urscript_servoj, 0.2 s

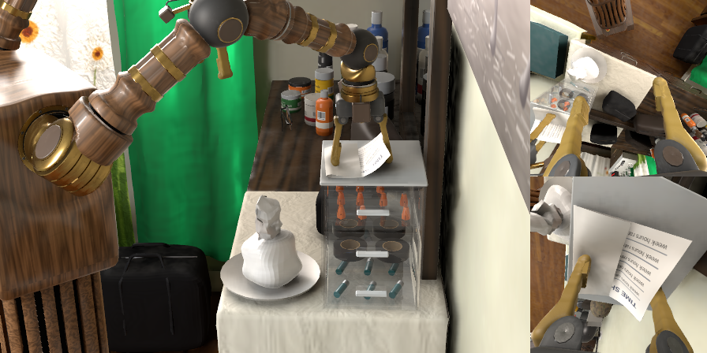R joints 137 15 5 73 -17 -62 127, 568 -325 543, 3 -2 -100, 81 -58 4, 83. L joints 155 -9 37 79 -9 -75 40, 429 -14 671, 0 1 -100, 0 100 1, 100. Torso joints 506. Camera -400 -1506 1223, 49 76 -43, 84 -55 -3
servoj([2.3863, 0.2533, 0.0957, 1.2677, -0.2999, -1.0825, 2.2179]) # right
rq_move(44) # right
servoj([2.7114, -0.1589, 0.6523, 1.3819, -0.1591, -1.3165, 0.6940]) # left
rq_move(0) # left
set_torso([0.506])

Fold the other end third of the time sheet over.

servoj([2.4557, 0.2252, 0.0741, 1.4034, -0.3718, -0.9270, 2.2962]) # right
rq_move(71) # right
servoj([2.7091, -0.1602, 0.6518, 1.3803, -0.1593, -1.3160, 0.6939]) # left
